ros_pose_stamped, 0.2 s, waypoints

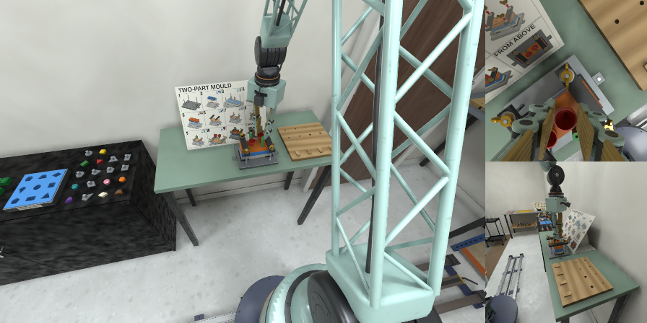R 692 -22 142, 0 0 -100, -70 -71 0, 31. Camera 55 195 726, 63 -13 -76, -20 -98 0
pose: {position: {x: 0.6917, y: -0.0222, z: 0.1424}, orientation: {x: 0.926, y: -0.378, z: 0.000, w: 0.002}}
gripper: {position: 0.0306}

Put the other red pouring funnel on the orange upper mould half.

pose: {position: {x: 0.6918, y: -0.0221, z: 0.1404}, orientation: {x: 0.926, y: -0.378, z: 0.001, w: 0.002}}
gripper: {position: 0.0255}
